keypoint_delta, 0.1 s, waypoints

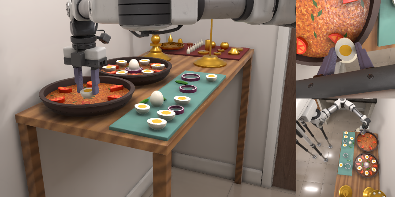R -177 321 956, 0 100 0, 92 0 -40, 40. Base. Camera 411, -1 35 94, 100 2 0

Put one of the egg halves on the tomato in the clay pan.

R444510526505500499495500501 B500501500
